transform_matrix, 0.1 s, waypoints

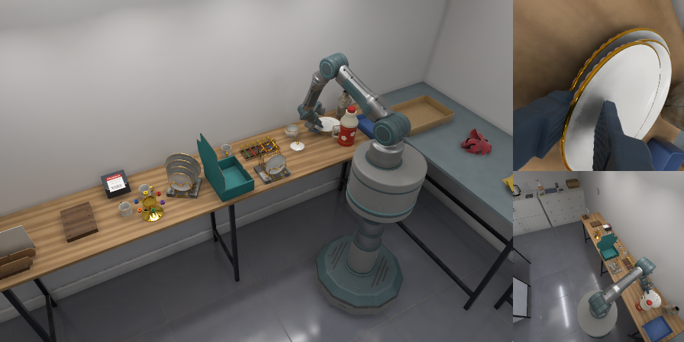R 489 -354 841, -17 -62 -76, -20 -74 65, 21. Base. Camera -160 1522 2283, 37 -63 -68, -87 -50 -1
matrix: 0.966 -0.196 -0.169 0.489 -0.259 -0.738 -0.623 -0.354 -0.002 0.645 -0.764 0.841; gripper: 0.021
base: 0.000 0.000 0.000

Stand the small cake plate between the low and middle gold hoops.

matrix: 0.966 -0.192 -0.171 0.489 -0.257 -0.744 -0.616 -0.354 -0.009 0.639 -0.769 0.841; gripper: 0.000
